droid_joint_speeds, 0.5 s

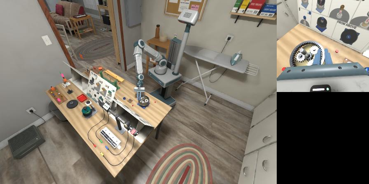R joints 23 47 54 117 18 -10 114, 588 274 903, 46 60 -65, 79 -61 0, 10. Torso joints 483. Base. Camera 1014 924 1811, -38 -58 -72, -84 55 -1

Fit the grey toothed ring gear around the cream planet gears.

[-0.05, -0.08, -0.04, 0.06, 0.11, -0.10, 0.07, 1.00, 0.000, 0.000, 0.000, 0.000]
